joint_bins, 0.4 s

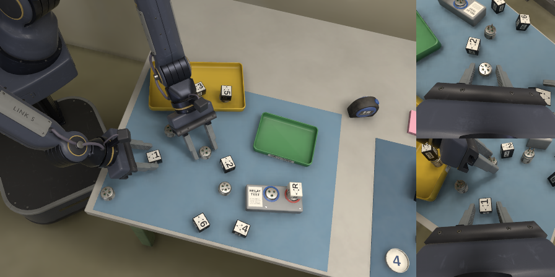R joints -48 77 -14 74 -100 -26 71, 454 311 30, 10 70 -71, 99 -14 0, 48. L joints 39 37 -3 111 134 22 6, 496 447 23, 70 5 -71, 6 -100 0, 48. Torso joints 514. Camera 808 243 865, -36 24 -90, 46 89 6

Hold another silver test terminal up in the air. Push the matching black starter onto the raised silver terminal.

129 129 128 127 129 128 126 112 129 130 129 127 127 129 129 110 128
